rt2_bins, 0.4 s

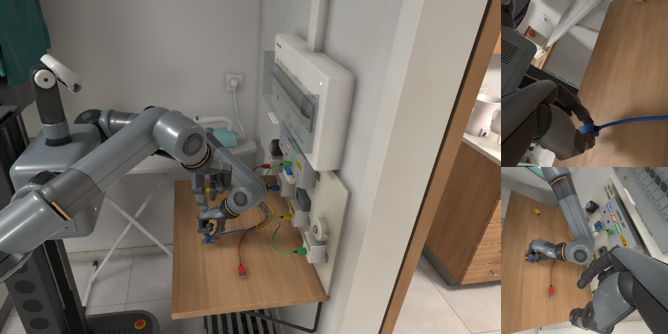R 452 -300 332, 3 -8 -100, 59 81 -5, 17, tips 17 23 124, 26 70 125, 6 44 75, -13 40 66. L 456 -88 39, -18 -15 -97, 77 -63 -5, 0, tips 16 -36 123, 25 -59 124, 6 -44 66, -13 -40 58. Base. Camera 420 -981 815, 15 85 -50, 99 -16 3

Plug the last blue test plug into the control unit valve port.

0 128 128 128 128 128 128 208 128 128 128 128 128 128 128 128 128 128 128 128 122 120 130 128 128 188 255 128 128 128 128 128 128 128 128 127 128 127 127 128 128 128
